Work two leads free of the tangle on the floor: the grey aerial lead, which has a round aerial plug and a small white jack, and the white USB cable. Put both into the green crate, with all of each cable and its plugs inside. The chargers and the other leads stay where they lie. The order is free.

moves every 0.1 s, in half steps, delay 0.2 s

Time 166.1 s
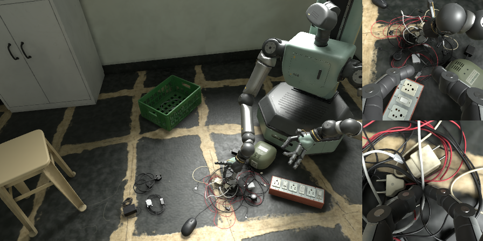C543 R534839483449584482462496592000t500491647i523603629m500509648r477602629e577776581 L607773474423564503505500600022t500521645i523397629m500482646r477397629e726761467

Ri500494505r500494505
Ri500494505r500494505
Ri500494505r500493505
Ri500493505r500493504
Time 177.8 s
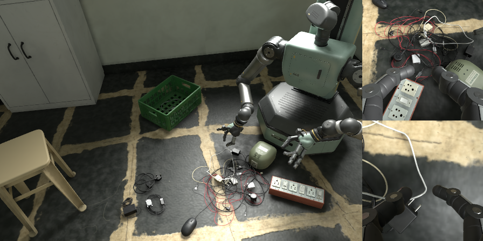C543 R542825541454588489470496595026t500477645i523603629m500521647r477603629e581777635 L607771474423564503505500600022t500521645i523397629m500482646r477397629e726759467

R500450500e498458500 L500450500e497456496
R500454500e500458500 L500454500e498458498
R500456500e500458498 L500456500e500458500
R500456500e500458498 L500456500e500458500
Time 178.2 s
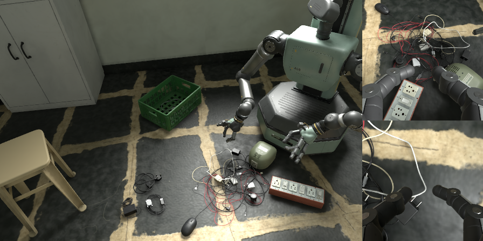C543 R541815541454588489470496595026t500477645i523603629m500521647r477603629e580768635 L607760474423564503505500600022t500521645i523397629m500482646r477397629e726749466

R502458502e502460500 L500458500e502460502
R500458502e502458500 L500458502e502458500
R500464500e504460499 L502464502e503462504
R500478500e506468499 L502476500e507472509
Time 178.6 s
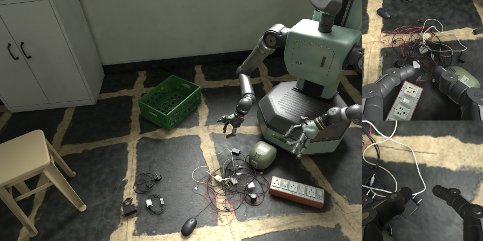C543 R542805541454588489470496595026t500477645i523603629m500521647r477603629e580758635 L607751474423564503505500600022t500521645i523397629m500482646r477397629e726740466

Re504486501
hold
hold
hold
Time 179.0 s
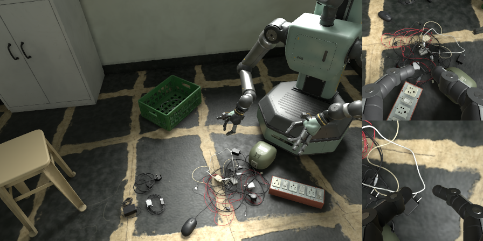C543 R542801541454588489470496595026t500477645i523603629m500521647r477603629e581752635 L607746474424564503505500600022t500521645i523397629m500482646r477397629e727734467

hold
R501502490500492498500t500503500m500496500
R503508478502484498500t500505500m500495500
R507516465504474497500t500502500m500498499
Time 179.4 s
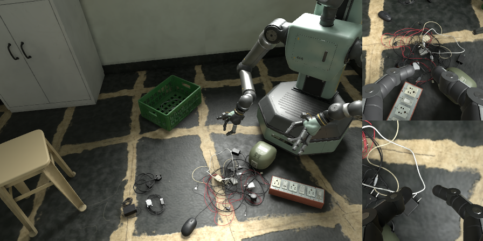C543 R542801541454588489470496595026t500477645i523603629m500521647r477603629e581752635 L607746474423564503505500600022t500521645i523397629m500482646r477397629e726734467

R506520456504468497500t500504499i500499501m500494498r500498501
R508524453504464497500t500501500i500500501m500499500r500500501
R506524450504462497500t500502500m500498500
R508524451502462496500t500505499i500498502m500494498r500499502
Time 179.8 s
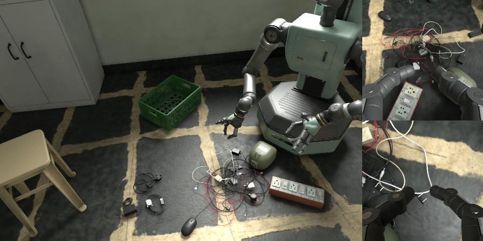C543 R542804534459590484454495588018t500480645i523602629m500516646r477602629e591758629 L607746474423564503505500600022t500521645i523397629m500482646r477397629e726734467

R508522453502464496500t500501500i500500499m500501500r500501500
R506522452504464497500i500501499
R504522450505462495500i500502498
R506522450505462495500i500504497
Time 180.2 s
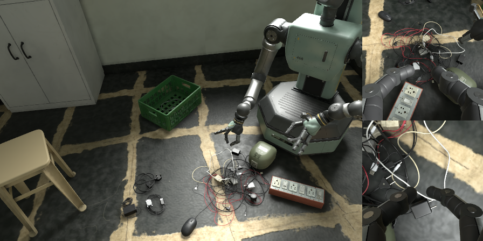C543 R544810523467591476431493572011t500483644i523601631m500512645r477602630e603763618 L607746474423564503505500600022t500521645i523397629m500482646r477397629e726734467

R506522452502464496500
R506524454504464497500i500502498
R508526457504466497500e490496452
R509532459502476496500r500502498e483494463
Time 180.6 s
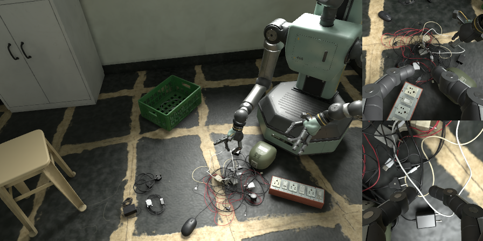C543 R545815513477593472413494550015t500483645i523602629m500516646r477601630e608764604 L607746474423564503505500600022t500521645i523397629m500482646r477397629e726734467

R511540461500488498500
R512544467500494500500
R511542477
R508526487
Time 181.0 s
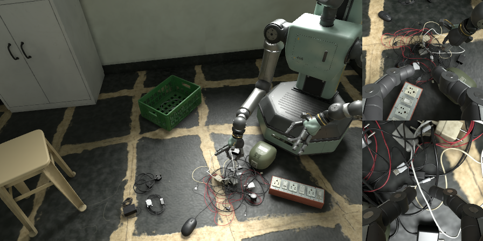C543 R547823503485595471406495533015t500483645i523603629m500516646r477601631e604762596 L607746474423564503505500600022t500521645i523397629m500482646r477397629e726734467

hold
hold
hold
hold
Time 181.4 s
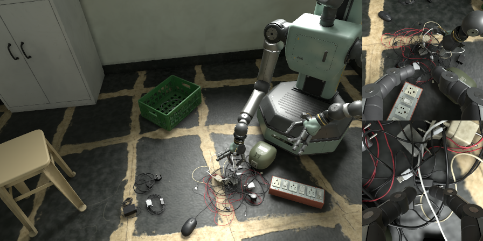C543 R549829500485595471405494532015t500483645i523603629m500516646r477601631e602762594 L607746474423564503505500600022t500521645i523397629m500482646r477397629e726734467

hold
R500498500
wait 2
R500512502500496500500
R499528504500492500500
R499532504500490500500
R500528502498492500500
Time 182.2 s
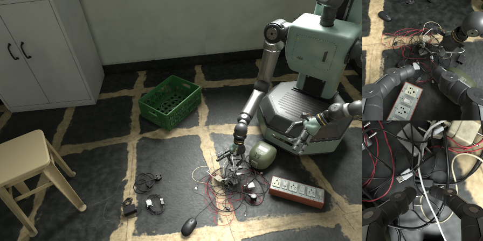C543 R549831500485595471405494530015t500483645i523603629m500516646r477601631e602762594 L607746474423564503505500600022t500521645i523397629m500482646r477397629e726734467

R500522502
R500518502
R500518500
R500518500
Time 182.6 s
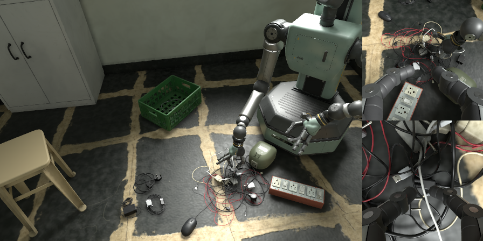C543 R549837501487594470403495526015t500483645i523603629m500516646r477601631e602762594 L607746474423564503505500600022t500521645i523397629m500482646r477397629e726734467

R500510500
hold
hold
Rt500501500m500499500r500502498
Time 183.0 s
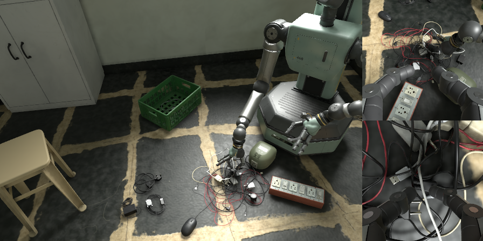C543 R549840501487594470404495526015t500483645i523603629m500516646r477601631e601761593 L607746474423564503505500600022t500521645i523397629m500482646r477397629e726734467

Rt500504500m500496500
hold
Rt500504500m500496500
Rt500504500m500496500
Rt500504500m500496500
Rt500504500m500496500
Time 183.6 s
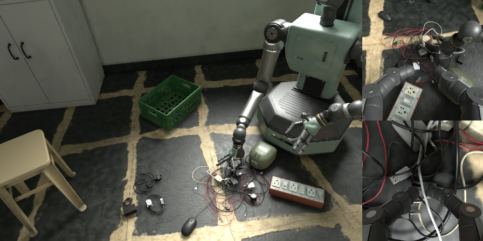C543 R549840501487594470404495526008t500487645i523603629m500512646r477600631e601761593 L607746474423564503505500600022t500521645i523397629m500482646r477397629e726734467

Rt500504500m500496500
Rt500504500m500495500
Rt500505500m500495500
Rt500505500m500494500
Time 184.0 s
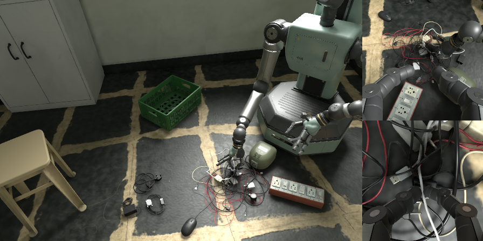C543 R549840501487594470404495526001t500490645i523603629m500508647r477600631e601761593 L607746474423564503505500600022t500521645i523397629m500482646r477397629e726734467

Rt500507499m500493499
Rt500505498i500499501m500492497r500502498
Rt500510496i500496504m500486494r500499500
Rt500513494i500494505m500482491r500496503
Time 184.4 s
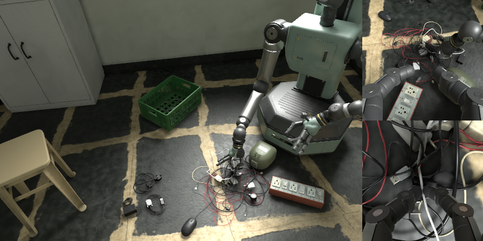C543 R549840501487594470404495526000t500490647i523603629m500508649r477600631e601761593 L607746474423564503505500600022t500521645i523397629m500482646r477397629e726734467

Ri500494505r500494505
Ri500494505m500482491r500495504
Ri500494505r500497502
Ri500493505r500497502
